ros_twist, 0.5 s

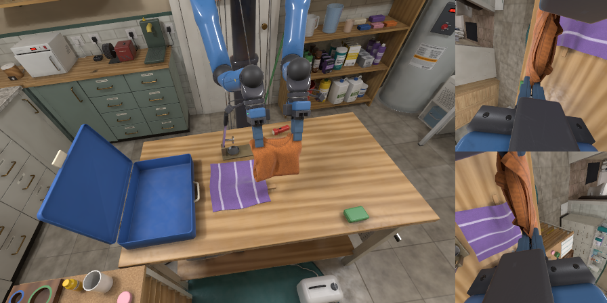R 683 -92 292, 57 0 -82, 82 1 57, 8. L 682 44 294, 57 -10 -81, -82 -3 -57, 7. Base. Camera 1173 -219 837, -66 2 -75, 13 99 -8

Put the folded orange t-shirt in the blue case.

right_twist: {linear: {x: 0.000, y: 0.000, z: 0.000}, angular: {x: 0.00, y: 0.00, z: 0.00}}
right_gripper: {position: 0.005}
left_twist: {linear: {x: 0.000, y: 0.000, z: 0.000}, angular: {x: 0.00, y: 0.00, z: 0.00}}
left_gripper: {position: 0.007}
cmd_vel: {linear: {x: 0.000, y: -0.028}, angular: {z: 0.000}}
